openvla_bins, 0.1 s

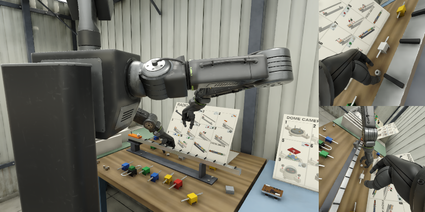R 135 94 877, 0 99 16, -54 -13 83, 14, tips 13 21 105, 13 58 105, 6 36 62, -8 34 55, -18 33 50. L 49 252 1040, 1 98 17, -94 6 -33, 21, tips 13 -16 105, 13 -62 105, 5 -36 62, -8 -34 56, -18 -33 50. Base. Camera 454, -1 -99 -17

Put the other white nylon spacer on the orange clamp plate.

128 128 128 128 128 128 44 128 128 128 128 128 128 128 128 128 128 128 128 128 128 128 128 132 129 128 128 128 51 128 125 128 128 131 128 128 128 128 128 128 128 128 128 128 128 128 128
